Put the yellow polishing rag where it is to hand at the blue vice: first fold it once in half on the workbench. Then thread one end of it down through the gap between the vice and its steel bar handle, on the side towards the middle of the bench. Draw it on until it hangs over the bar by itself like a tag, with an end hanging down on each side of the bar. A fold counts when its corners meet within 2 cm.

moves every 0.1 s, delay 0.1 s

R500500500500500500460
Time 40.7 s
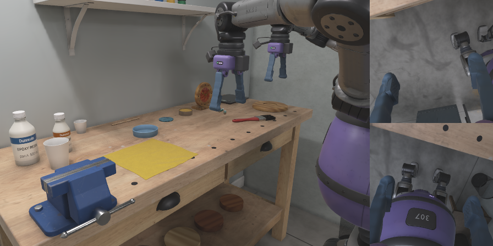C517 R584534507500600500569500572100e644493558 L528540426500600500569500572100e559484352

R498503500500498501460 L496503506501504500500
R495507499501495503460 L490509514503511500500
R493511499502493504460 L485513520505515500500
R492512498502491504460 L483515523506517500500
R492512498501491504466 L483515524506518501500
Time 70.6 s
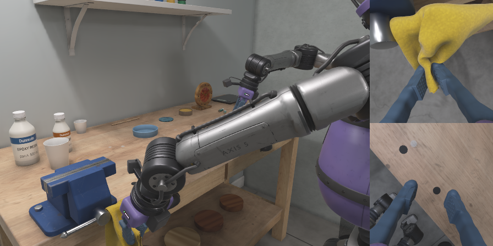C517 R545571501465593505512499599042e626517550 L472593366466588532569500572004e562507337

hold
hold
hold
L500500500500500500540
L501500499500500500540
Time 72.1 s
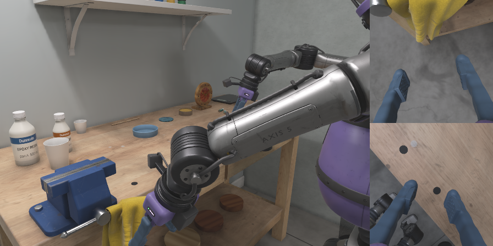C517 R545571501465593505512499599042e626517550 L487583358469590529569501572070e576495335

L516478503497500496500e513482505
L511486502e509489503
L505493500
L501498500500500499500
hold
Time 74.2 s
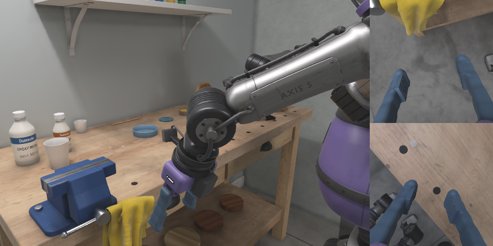C517 R545572501465593505512499599042e626517550 L493575359473593526569500573070e580489337

done
